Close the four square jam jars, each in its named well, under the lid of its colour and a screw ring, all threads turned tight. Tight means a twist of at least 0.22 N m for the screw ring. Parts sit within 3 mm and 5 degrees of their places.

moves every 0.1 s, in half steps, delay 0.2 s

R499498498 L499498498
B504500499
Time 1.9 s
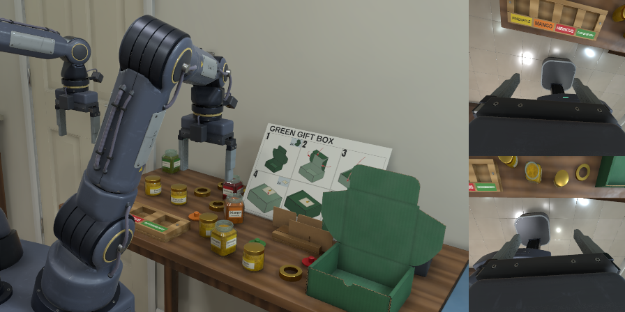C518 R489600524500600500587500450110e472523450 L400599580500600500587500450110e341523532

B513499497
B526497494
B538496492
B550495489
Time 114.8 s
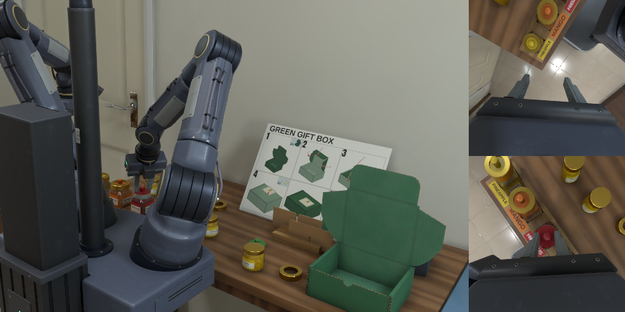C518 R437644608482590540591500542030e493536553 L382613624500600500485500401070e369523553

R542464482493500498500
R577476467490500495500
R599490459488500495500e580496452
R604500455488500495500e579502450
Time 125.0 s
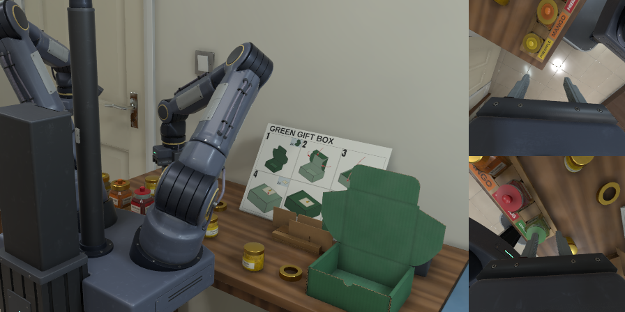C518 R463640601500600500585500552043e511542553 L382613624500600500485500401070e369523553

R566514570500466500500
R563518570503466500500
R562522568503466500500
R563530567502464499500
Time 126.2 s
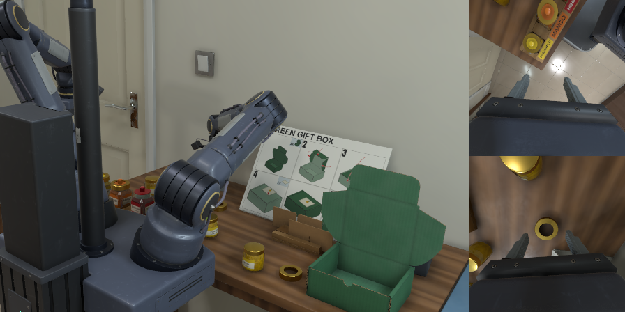C518 R494659636500600500535500594075e523573568 L382613624500600500485500401070e369523552

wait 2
R500506497
R500516497
R500532497
R499540496
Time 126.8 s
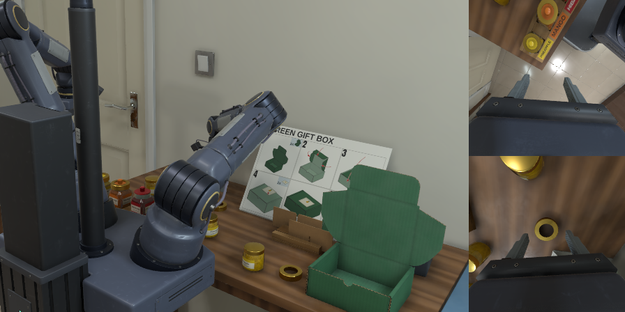C518 R494660636500600500534500594075e523573569 L382613624500600500485500401070e369523553

R499536496
R500522497
R500510497
hold
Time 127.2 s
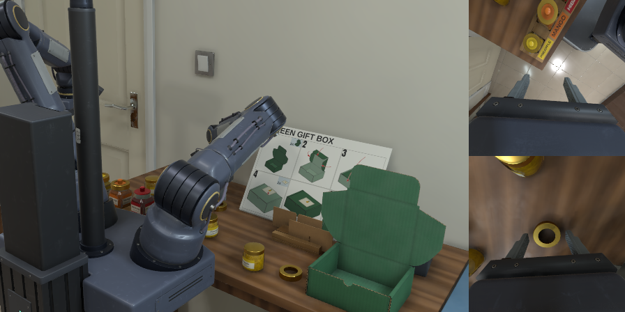C518 R494668636500600500534500594075e523577570 L382613624500600500485500401070e369523553

hold
R502498499500500500469
hold
hold
hold
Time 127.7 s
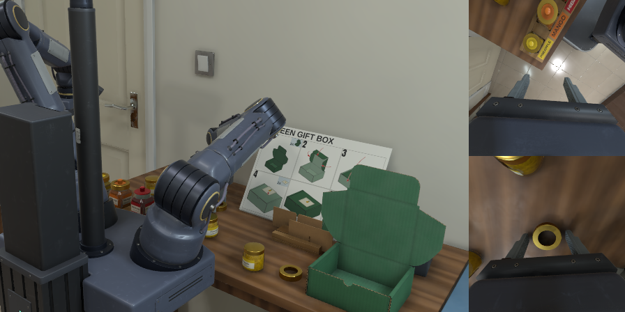C518 R494669636500600500535500594075e522578571 L382613624500600500485500401070e369523553

hold
hold
hold
hold
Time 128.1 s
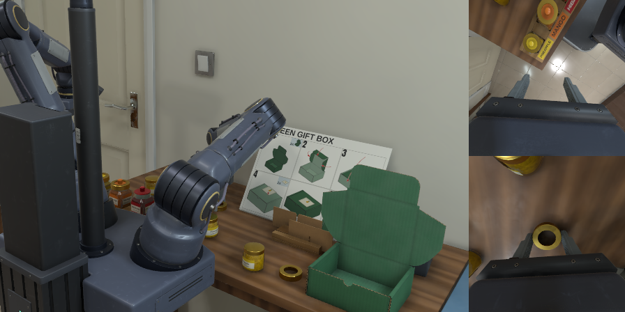C518 R494669636500600500535500594056e522578571 L382613624500600500485500401070e369523553

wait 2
R500482497500498500500
R496462495502490499500
R480438489502460499500
R460424479500426500500
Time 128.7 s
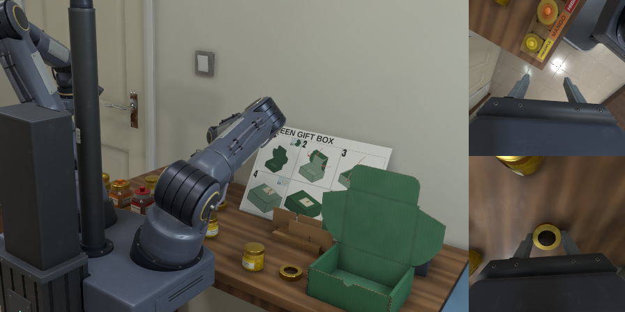C518 R494667636500600500533500594056e522577570 L382613624500600500485500401070e369523553

R440422467498406501500e501468486
R423434460498400501500e496474490
R414446456500398500500e489478496
R407452451500396500500e482482500
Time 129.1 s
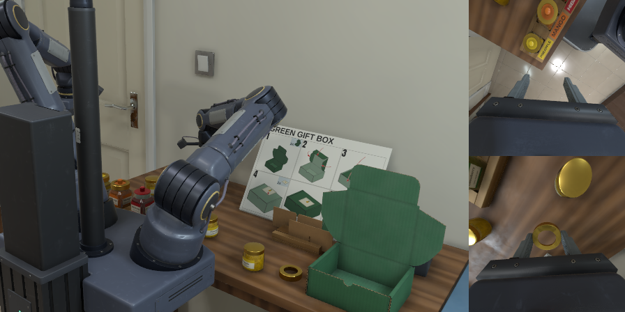C518 R484652631500600500479500598056e522569567 L382612624500600500485500401070e369523553

R406456449500394500500e478486506
R403460449498394501500e472492511
R403466449498396501500e469496516
R404470451498400501500e463500519
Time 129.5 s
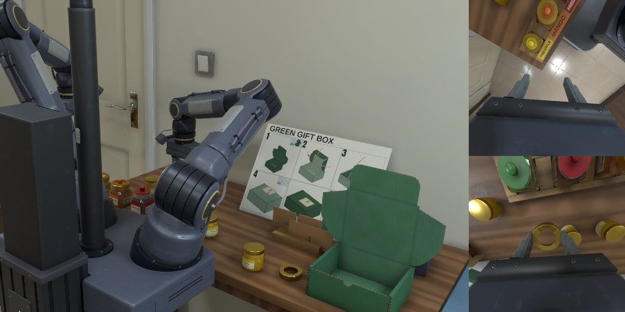C518 R464642621501600500417500555056e519565567 L382612624500600500485500401070e369523553

R406474452500402500500e460502521
R414484456500408500500
R437498464500430500500
R463508479498456501500
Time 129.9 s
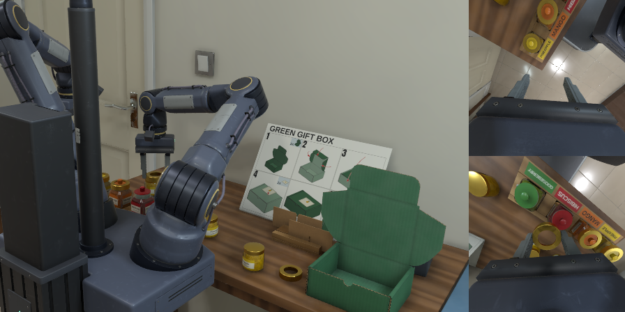C518 R444636611501600500401501486056e511565571 L382613624500600500485500401070e369523553

R485508489500480503500
R496504495501494502500
hold
R502498499
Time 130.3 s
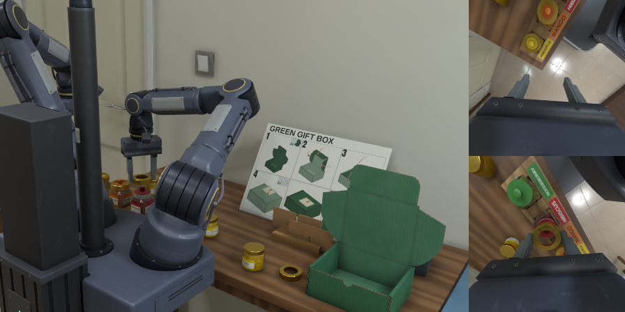C518 R437638608500600500409500458056e506566574 L382613624500600500485500401070e369523553

hold
hold
R502506496
R502514496
R502522496
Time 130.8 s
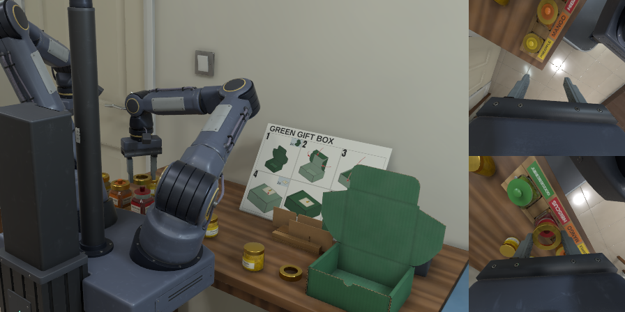C518 R437638608500600500409500458056e507566574 L382613624500600500485500401070e369523553

R500524497
R500524497
R500524497
R500522497
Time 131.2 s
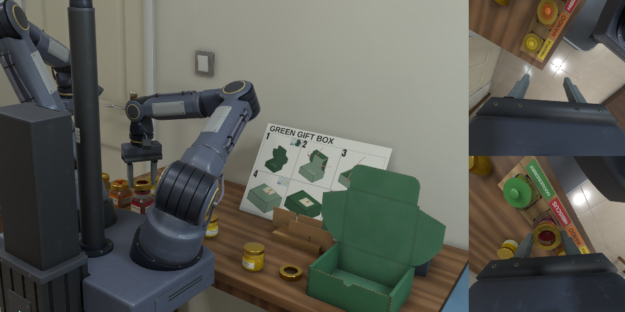C518 R437642608500600500409500458056e507568574 L382613624500600500485500401070e369523553

R500518497
hold
R500502497
hold
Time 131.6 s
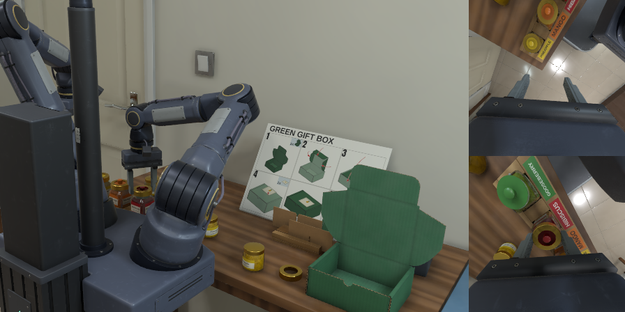C518 R437647608500600500409500458056e506570575 L382613624500600500485500401070e369523553

hold
R502502499498546501500e500500500
R502502499500592500500
R500502497500610500500
R500502497500614500500e491478492
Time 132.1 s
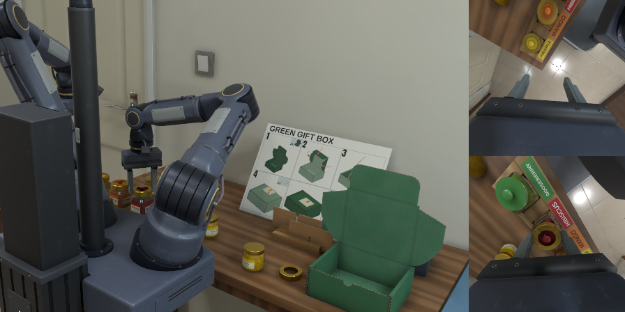C518 R437647608500600500405500470056e506570575 L382613624500600500485500401070e369523553

R502502496500614500500
R502502496500614500500
R502502496500616500500
R502502496500614500500e485476492
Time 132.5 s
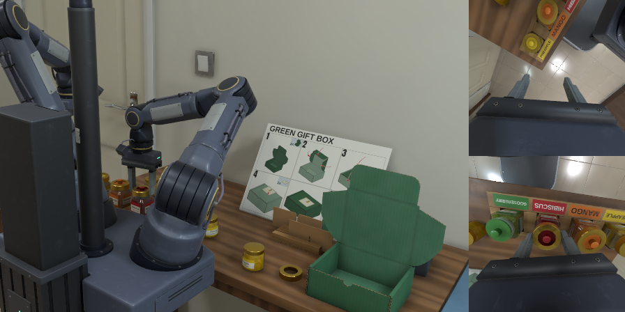C518 R437647608500600500412500548056e504565574 L382613624500600500485500401070e369523553

R500502497500616500500
R500502497500614500500
R500502497500612500500
R502502496500614500500e478476487
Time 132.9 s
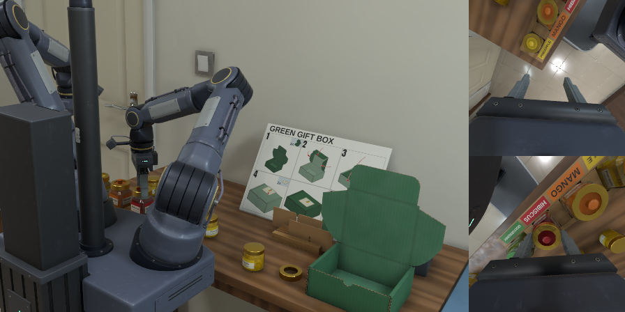C518 R437647608500600500478500597056e500559572 L382613624500600500485500401070e369523553

R502502496502612499500
R502502496502616499500
R500502497500614500500
R500502497500614500500e471478488
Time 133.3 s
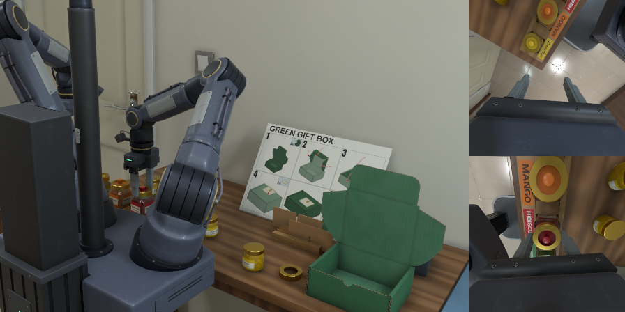C518 R437647608500600500556500583056e495553569 L382613624500600500485500401070e369523553

R500500497502612499500
R500500497500612500500
R500500497500612500500
R500500497500612497500e465482488
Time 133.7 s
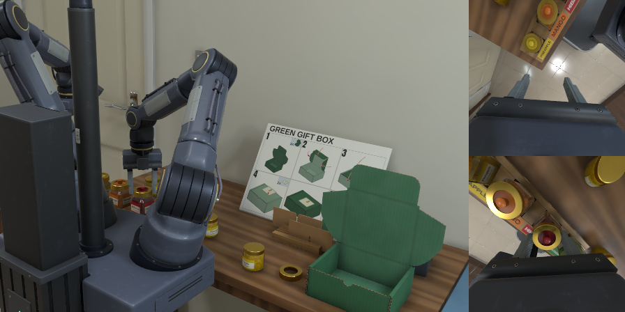C518 R437647608500600500599500514056e489547565 L382613624500600500485500401070e369523553

R500500497499614498500
R502502499500614500500
R502502496500614500500
R502500496500604500500
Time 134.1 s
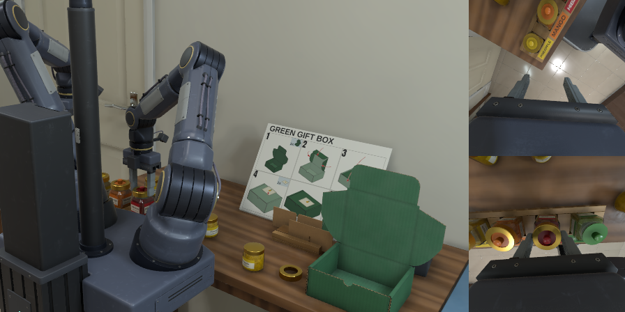C518 R437647608500600500577500437056e482543562 L382613624500600500485500401070e369523553

R500500497499564498500
R500500497499524498500
hold
hold
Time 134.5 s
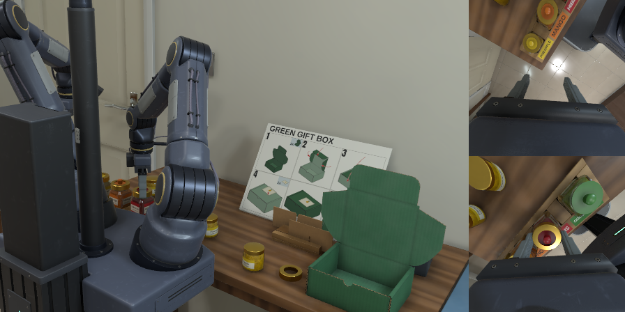C518 R437647608500600500519500402056e475540559 L382613624500600500485500401070e369523553

R503500497500500500510
R503500497500500500509
hold
R502500499499500498500
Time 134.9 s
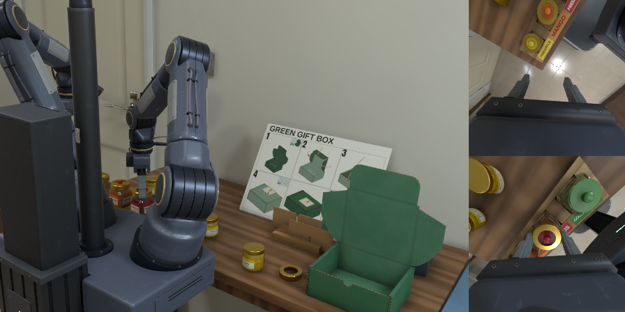C518 R437647608499600501517501401056e475540559 L382613624500600500485500401070e369523553

hold
hold
R500498497500492500500
R500498497500456500500
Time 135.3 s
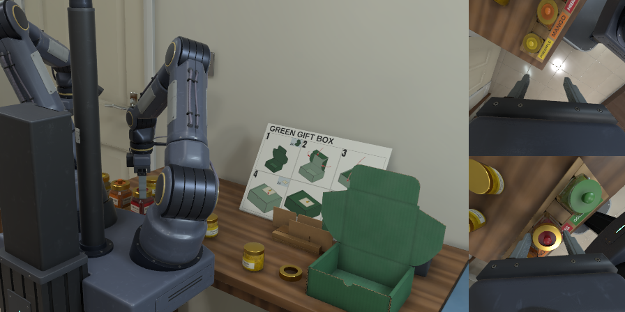C518 R437648608500600500517500401065e475540559 L382613624500600500485500401070e369523553

R500500497500416500500
R500500497500394500500e540518518
R500498497500392500500
R500498497500392500500
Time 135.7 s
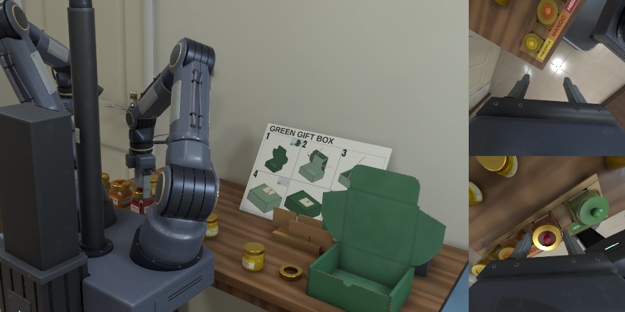C518 R437648608500600500555500417065e477541560 L382613624500600500485500401070e369523553

R500500497500392500500
R500500497500392500500
R500498497500392500500e537524518
R500498497500390500500
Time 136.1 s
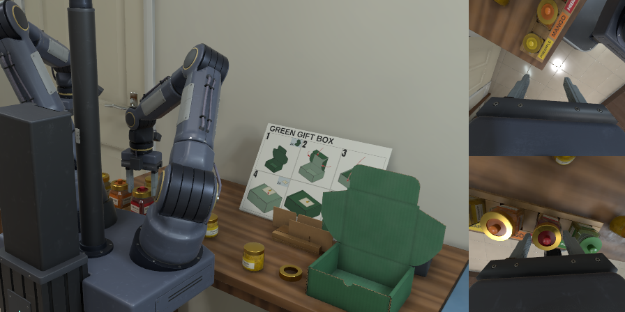C518 R437648608500600500598500481065e485545564 L382613624500600500485500401070e369523553

R502500499500392500500
R500500497500392500500
R500498497500392500500
R500498497500392500500
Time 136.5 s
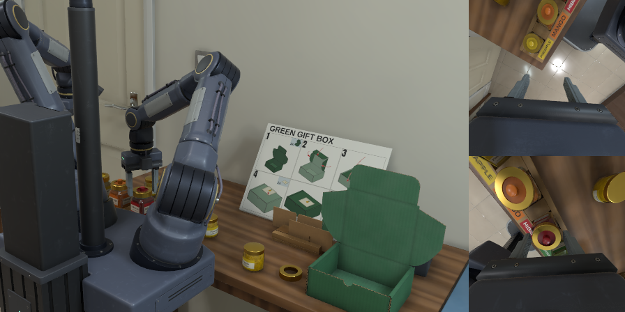C518 R437648608500600500582500558065e492550567 L382613624500600500485500401070e369523553

R500500497500392500500e527532516
R500500497500390500500
R500498497500392500500
R500498497500390500500
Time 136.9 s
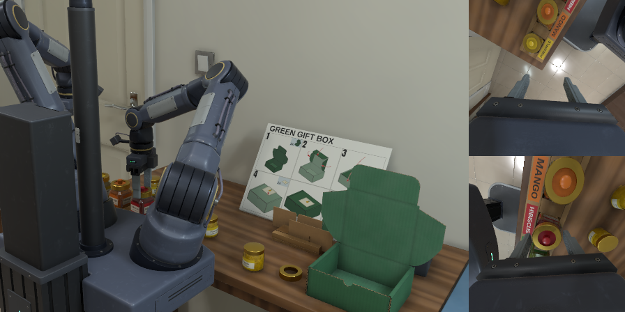C518 R437648608500600500517500599065e497555570 L382613624500600500485500401070e369523553

R502500499500400500500
R500500497500436500500
hold
R500498497500496500500
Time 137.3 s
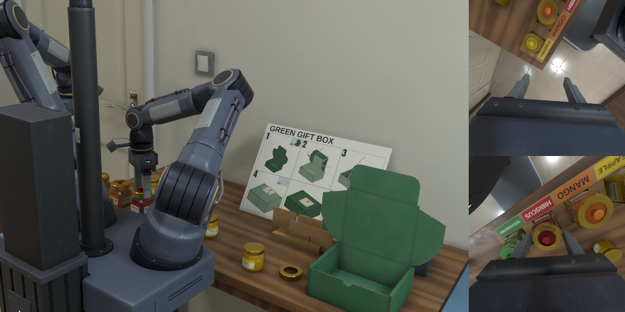C518 R437648608500600500445500584065e501561573 L382613624500600500485500401070e369523553

R500498497500500500480
hold
hold
hold
hold
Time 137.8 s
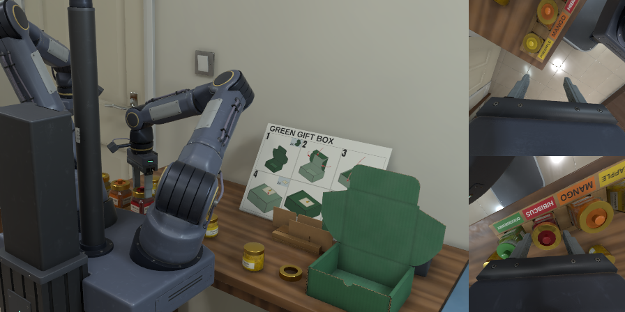C518 R437648608500600500441500581065e502561573 L382613624500600500485500401070e369523553

hold
R500500497500508500500
R500500497500546500500e497496497
R500500497500588500500
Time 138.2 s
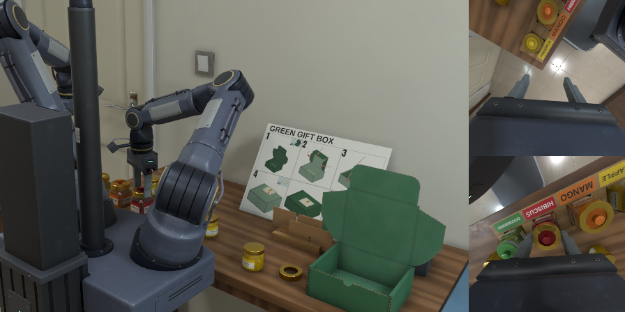C518 R437648608500600500442500581056e502561573 L382613624500600500485500401070e369523553

R500500497500608500500
R500500497500612500500
R500500497500614500500e480474489
R500500497500614500500
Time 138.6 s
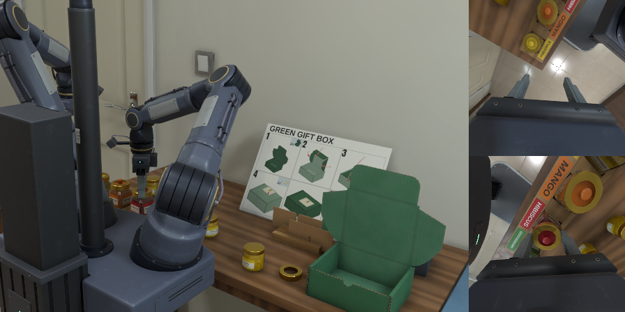C518 R437648608500600500500500600056e499558571 L382613624500600500485500401070e369523553

R502500499500612500500
R502500499500612500500
R500500497500614500500e474476488
R500500497502612499500
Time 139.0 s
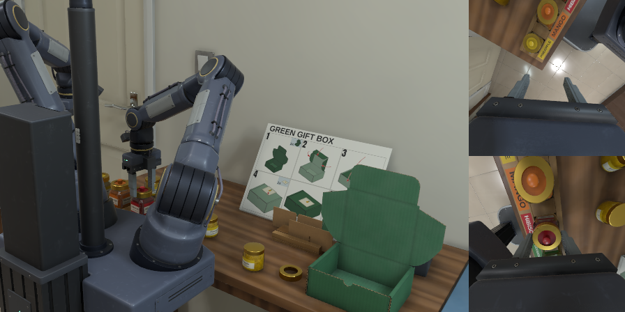C518 R437648608500600500574500568056e494552569 L382613624500600500485500401070e369523553

R500500497500610500500
R502500499500612500500
R502500499499614498500e467482486
R502500499499606498500
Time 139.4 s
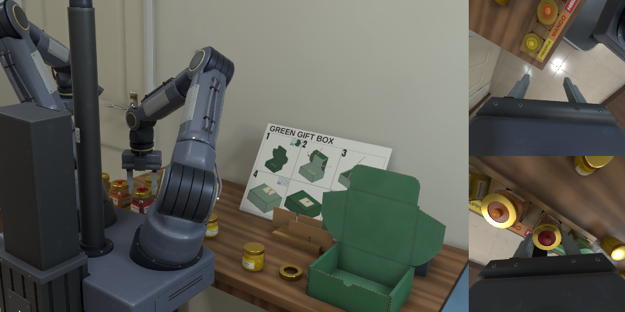C518 R437648608500600500600500492056e488547565 L382613624500600500485500401070e369523553

R502500496500576500500
R502500496502544499500
R500500497502526499500
R502498499500522500500
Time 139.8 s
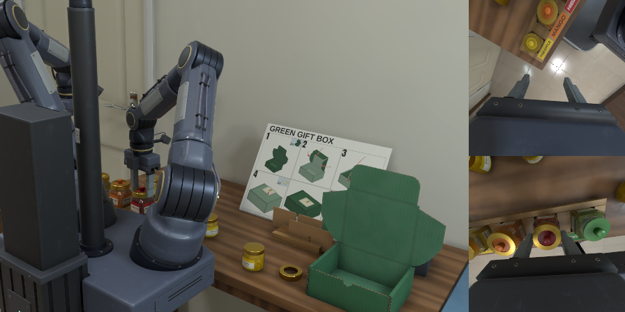C518 R437648608500600500574501433056e482543563 L382613624500600500485500401070e369523553

R502498499500524500500
R502498499499524498500
R502500499499526498500
R500498497500500500500
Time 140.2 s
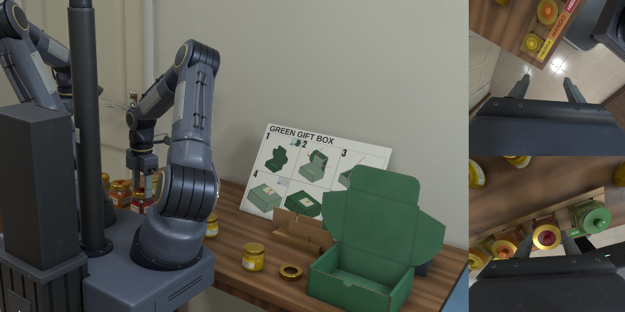C518 R437648608500600500562500422056e480542562 L382613624500600500485500401070e369523553

hold
hold
hold
hold
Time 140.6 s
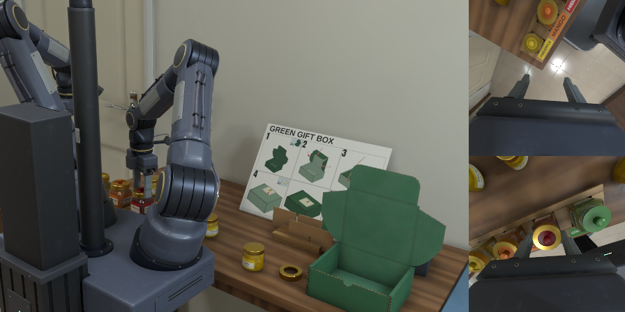C518 R437648608500600500561500421056e479542561 L382613624500600500485500401070e369523553

hold
R500498497500494500500
R500498497500490500500
hold
R500498497500498500513
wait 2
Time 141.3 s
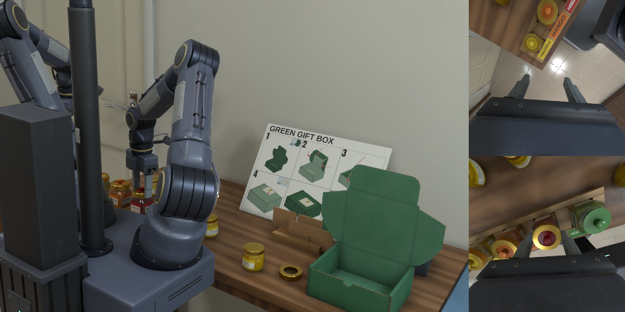C518 R437648608500600500564500423056e480542562 L382613624500600500485500401070e369523553

hold
hold
hold
hold
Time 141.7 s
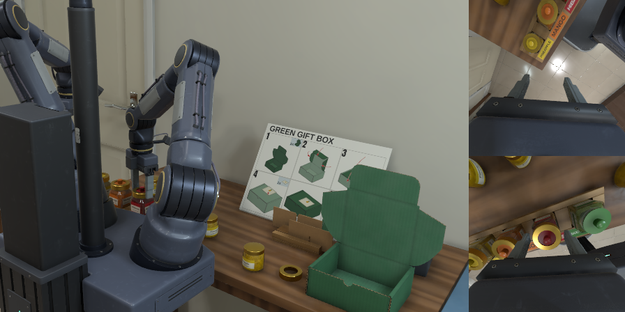C518 R437648608500600500564500423069e480542562 L382613624500600500485500401070e369523553

hold
R500484497
R505464496500498500506
R518440487500490500500
R534430476500480500500
R558442457500472500500
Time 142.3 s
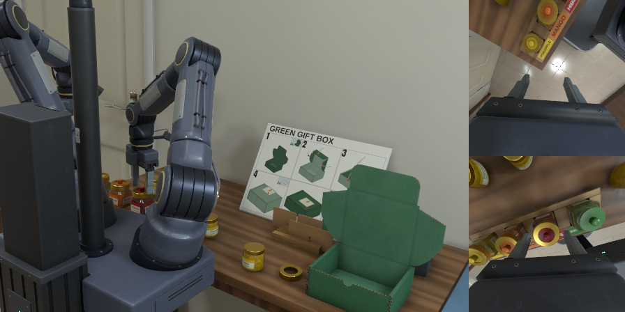C518 R438643607500600500565500424069e481541560 L382613624500600500485500401070e369523553

R578466443500466500500
R587488438500464500500
R590500436500464500500e571482441
R588508437500466500500e567486442
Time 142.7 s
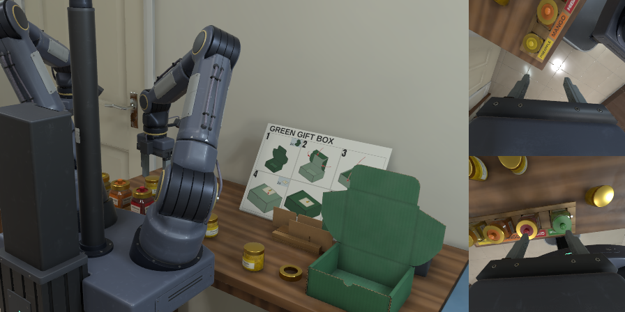C518 R451633598500600500580501440075e492533549 L382613624500600500485500401070e369523553

R593512436499466498500e561488439
R590512436499464498500
R590514436500464500500
R588514437500466500500
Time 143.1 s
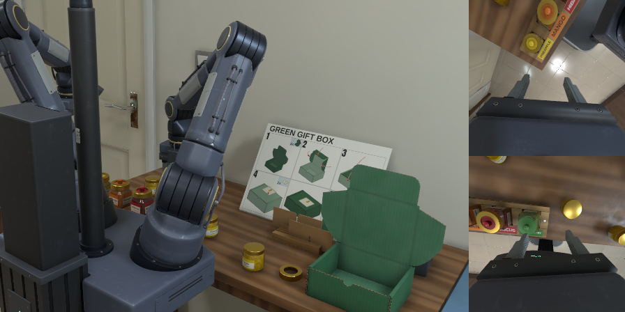C518 R470635585500600500593500463075e506529536 L382613624500600500485500401070e369523553

R588514437499466498500
R588512437499464498500
R590512436500464500500
R590514436500464500500
